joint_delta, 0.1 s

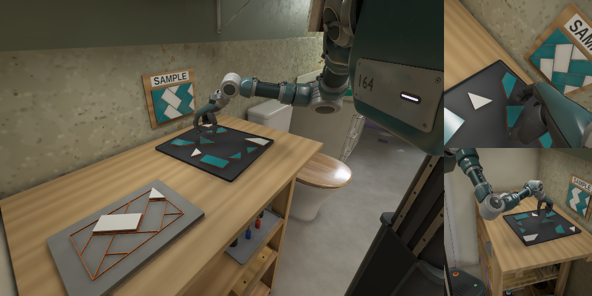R joints -27 44 31 107 38 -62 19, 382 -508 71, 0 0 -100, 90 -43 0, 55, tips 15 12 125, 24 81 125, 6 82 125, -10 40 66, -22 39 60. Torso joints 812. Base. Camera 294 263 424, 3 -87 -49, -100 -2 -1

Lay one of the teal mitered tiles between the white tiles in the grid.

R507491535463462479547500t500501500i500500500m500500500r500500499l500500500 B500500500
